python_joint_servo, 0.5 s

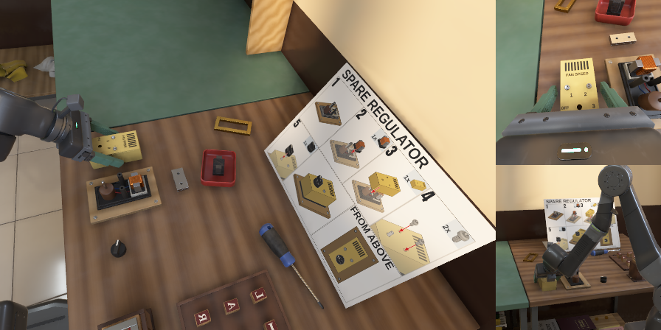R joints 29 37 111 -81 36 -51, 437 -364 768, 4 -68 -73, -100 -5 0, 84. Torso joints 274. Camera -70 -470 1363, 52 -27 -81, -30 -95 12
arm.servo_j([0.498, 0.644, 1.931, -1.418, 0.627, -0.889])
arm.gripper.move(0.084)
torso.move(0.274)

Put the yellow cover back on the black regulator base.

arm.servo_j([0.501, 0.647, 1.930, -1.419, 0.624, -0.888])
arm.gripper.move(0.044)
